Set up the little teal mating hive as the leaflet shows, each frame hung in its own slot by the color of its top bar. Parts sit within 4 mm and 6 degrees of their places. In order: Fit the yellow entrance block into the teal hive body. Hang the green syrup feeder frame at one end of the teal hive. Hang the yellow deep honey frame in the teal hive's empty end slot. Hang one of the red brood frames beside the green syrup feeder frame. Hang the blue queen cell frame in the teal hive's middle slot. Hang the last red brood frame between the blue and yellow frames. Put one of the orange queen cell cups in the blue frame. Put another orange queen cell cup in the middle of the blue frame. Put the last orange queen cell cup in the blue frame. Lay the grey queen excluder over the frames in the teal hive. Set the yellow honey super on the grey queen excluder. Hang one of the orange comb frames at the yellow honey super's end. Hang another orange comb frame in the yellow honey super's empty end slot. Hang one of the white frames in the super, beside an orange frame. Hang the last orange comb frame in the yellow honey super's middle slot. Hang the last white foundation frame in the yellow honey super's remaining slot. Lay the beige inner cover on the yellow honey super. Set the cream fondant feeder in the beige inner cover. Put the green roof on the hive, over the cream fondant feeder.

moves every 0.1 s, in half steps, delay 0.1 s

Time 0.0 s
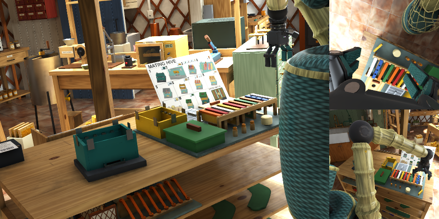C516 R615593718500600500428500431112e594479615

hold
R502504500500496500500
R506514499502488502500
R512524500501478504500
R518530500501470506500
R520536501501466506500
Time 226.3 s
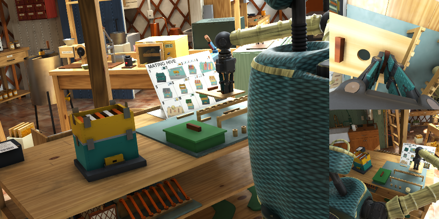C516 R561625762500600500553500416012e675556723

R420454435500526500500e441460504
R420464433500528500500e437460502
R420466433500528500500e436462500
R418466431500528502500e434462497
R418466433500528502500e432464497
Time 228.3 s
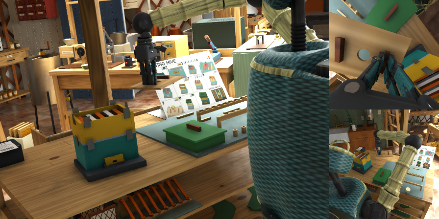C516 R474590689500600500451500413012e595517703

R414494430500528502500e416490447
R416494431502528502500e419492443
R418494431502528502500e419496439
R418494431500528500500e420500437
R416496431500528500500e420504435
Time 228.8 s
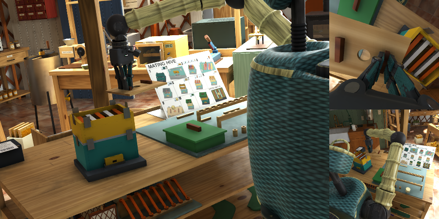C516 R451589669500600500429500430012e571514687

R416496431502528502500e420508433
R420494433502528502500e424512432
R429494440500524502500e434516437
R440496450500520502500e445516446
R456498464500516500500
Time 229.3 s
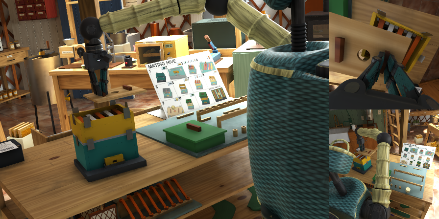C516 R430588651500600499414500450012e550517669

R473498476500510500500
R487498490
R498498498
hold
hold
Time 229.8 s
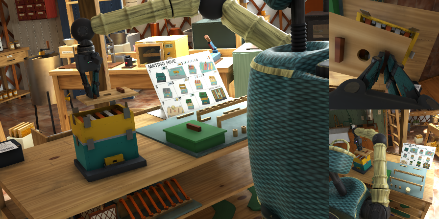C516 R424587647500600499411500455012e544520662

hold
hold
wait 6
R490502483
R479506463
R471516448502502498500
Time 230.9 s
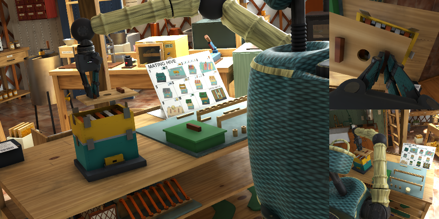C516 R424587646500600499411499455012e543520661

R471524448e468522470
R482528467e478520487
R493530489
R500526500
R500524498
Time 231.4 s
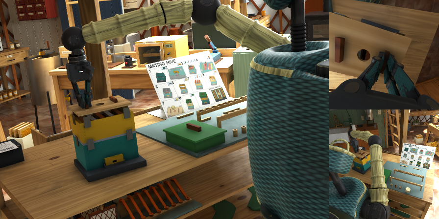C516 R418594636500600500410500456012e536524655

R500524498
R500524502
R502512502
hold
R500500500500500500500
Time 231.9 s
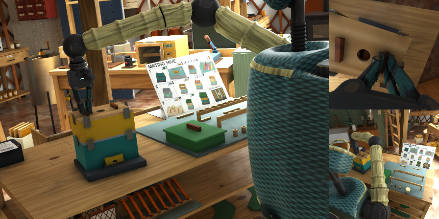C516 R418600636500600500410500456012e536526656

hold
R500500500500500500512
hold
hold
hold
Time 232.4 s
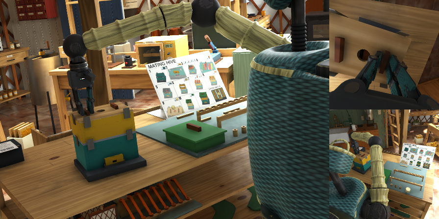C516 R418600636500600500410500456024e536526656

R502496500
R502480500
R506464503
R529460510
R558466522500498500540e556458538
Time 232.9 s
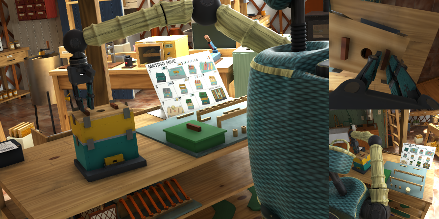C516 R419595636500600500410500456024e537524656

R584476533500498500540e575450556
R600492539500498500540e587450562
R604500538500498500525e591454560
R606502538498498498500e591460558
R606502540498498498500e590466554
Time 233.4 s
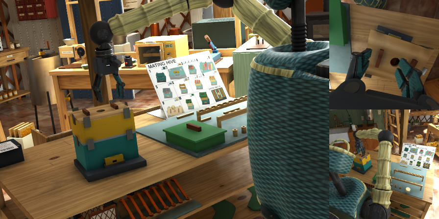C516 R443591646499600501411499454072e557511669

R604506540e590472550
R604510538500496498500e590478548
R604512538e591480544
R604516540498498498500e591484542
R604518540498498498500e590490540
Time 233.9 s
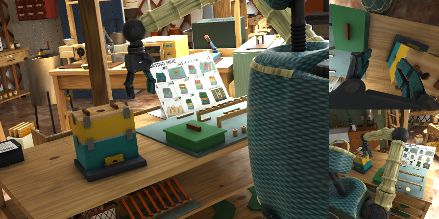C516 R471594657499600500412499452072e582503683

R602522540500498498500e590494540
R600526537500498498500e588498538
R600526537500496498500e588502534
R602526538e591506532
R602526538500498498500e593508530
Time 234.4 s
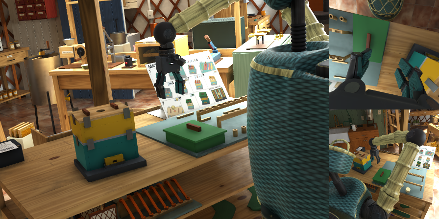C516 R499600667499600500414499450072e607501693

R600528537500498498500e593510528
R600528537500498498500e594514524
R600526537500498498500e598518523
R600526537e600522521
R600526539500498498500e601526517
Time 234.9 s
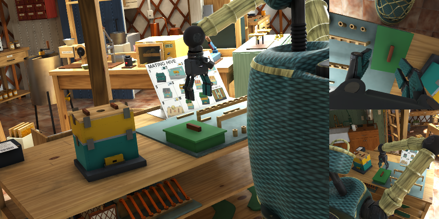C516 R527608678499600500415500448072e634505701

R600526537500496498500e603530514
R598526537e605536512
R600526537500498498500e606540508
R600528537500498498500e608546504
R600526537500498498500e611552498
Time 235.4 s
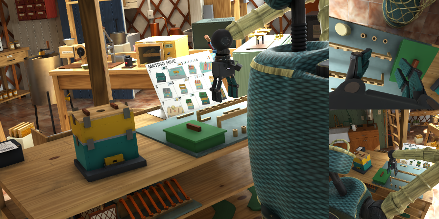C516 R554615689499600500416499446072e663515705

R600526539500498498500e612560494
R600526539500498498500e614568491
R600528539502498498500e613578487
R596532539502498498500e609586484
R590538534500496498500e599594483
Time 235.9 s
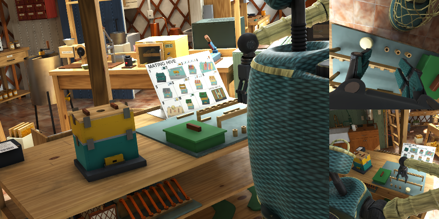C516 R581623699499600500417499444072e696533704

R573548528e576586486
R552554521e552568491
R529546512503500496500e522540499
R511532506
R502516502
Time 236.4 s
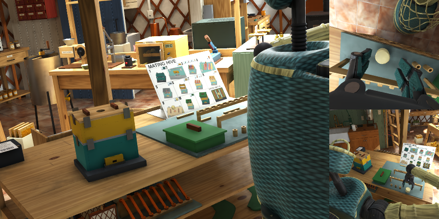C516 R596635705499600500418499443072e715555701

hold
R500500500
hold
R498504500
R500520502
R501540504
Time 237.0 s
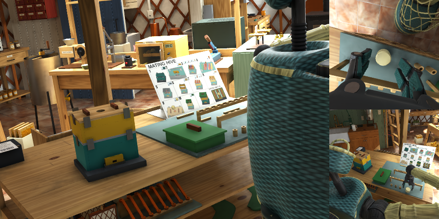C516 R596637705500600500418500443072e714555701

R502544502
R500536500
R500528498
R500522498e499510504
R500512500e502508502
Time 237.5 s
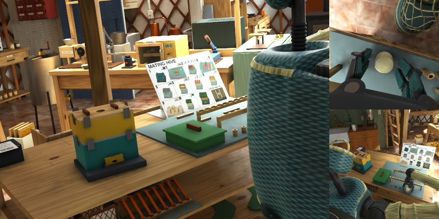C516 R597647706500600500418500443072e712556703

Re498506502
hold
R498500498500498500466
hold
hold
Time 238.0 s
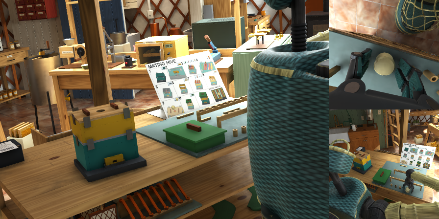C516 R597649706500600500418500442072e712557704

hold
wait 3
R500498500500500500504
hold
hold
hold
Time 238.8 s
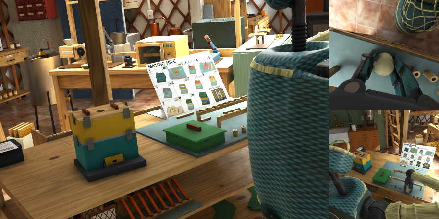C516 R597649706500600500419500442045e712558703

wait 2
R498476498
R498448498
R494422497
R485408494e496462487
R463408487500502498500e468436498
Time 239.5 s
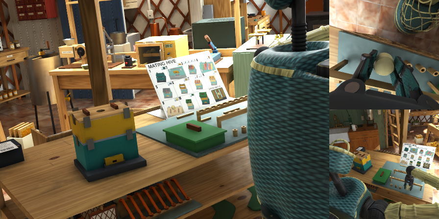C516 R596636706499600500419500442045e714555701

R440420478
R419440469500502500500
R408456464500504500500e399406515
R404466463e391416516
R402474463498502502500e390426512
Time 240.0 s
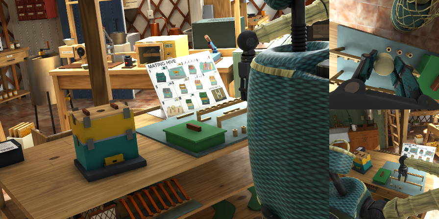C516 R577619698501600501417502444045e696532702

R402474463e392436508
R402474463500504502500e393444504
R400474463e393448500
R400476463e394454496
R400474463498502502500e396460494
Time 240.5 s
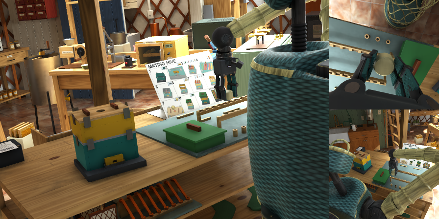C516 R551612688501600501416501446045e665514704

R402474463498504502500e398466491
R400474463500504502500e401470487
R400474463e401476485
R400474463500502502500e402478481
R400474463500504502500e404482479
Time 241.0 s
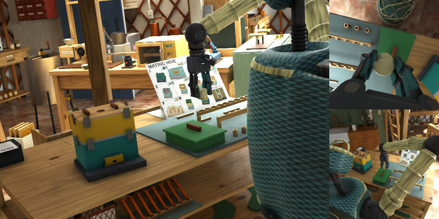C516 R524604678501600501415501448045e637504700

R400476463e406486478
R402476463500502502500e406490476
R402474463500504502500e409492472
R400474463e409496470
R400474463500502502500e411500468
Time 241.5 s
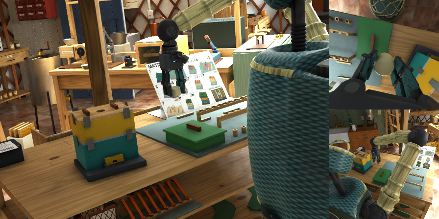C516 R498597668501600500413501451045e611500693

R400476463500502502500e412502466
R402478463500504502500e412504464
R402478463e412508462
R400480463500502502500e412512460
R400484463500502500500e413518458
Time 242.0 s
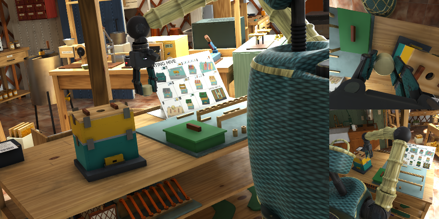C516 R471591657501600500412500453045e586501683

R400486463502504502500e413522456
R400488461e413524454
R402492461500502502500e413528452
R404496463e416534451
R413504468502502502500e425536456
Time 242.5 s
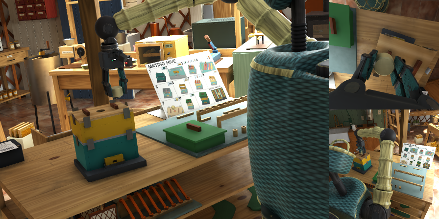C516 R444587647501600500411501455045e562507671

R431510475
R456516484500502502500
R479520493
R492514499
hold
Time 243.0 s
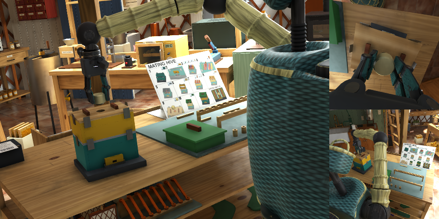C516 R430591642500600500410500456045e548515662

hold
hold
hold
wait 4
R502512500
R502524500
